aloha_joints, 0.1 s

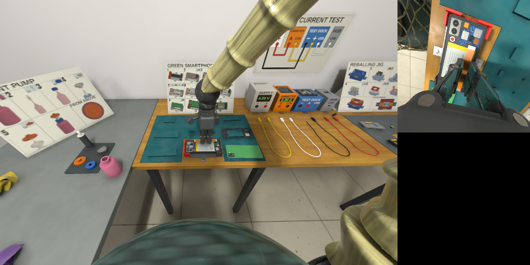R joints 156 5 25 125 -25 -38 133, 559 -59 882, 0 -1 -100, 100 -3 0, 13. Torso joints 466. Head -3 43. Camera 133 -4 1320, 73 -4 -68, -5 -100 0
[2.728, 0.091, 0.438, 2.188, -0.431, -0.655, 2.326, 0.12, 0.466, -0.052, 0.750]

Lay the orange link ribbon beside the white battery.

[2.722, 0.087, 0.445, 2.194, -0.430, -0.645, 2.335, 0.09, 0.466, -0.052, 0.750]
